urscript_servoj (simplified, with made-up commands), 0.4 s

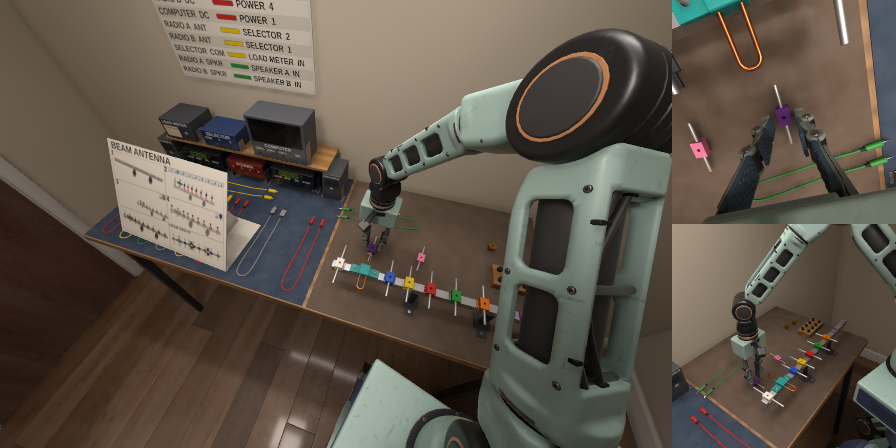R joints -22 40 23 105 -24 40 47, 404 315 47, 0 0 -100, -21 98 0, 30. Torso joints 346. Head 33 52. Camera -17 176 676, 52 34 -78, 55 -84 0
servoj([-0.3912, 0.7018, 0.4024, 1.8249, -0.4123, 0.6954, 0.8198])
rq_move(199)
set_torso([0.346])
set_head([0.5800, 0.8990])

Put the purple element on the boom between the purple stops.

servoj([-0.4023, 0.7273, 0.3862, 1.8265, -0.4242, 0.6657, 0.8288])
set_head([0.5772, 0.8990])
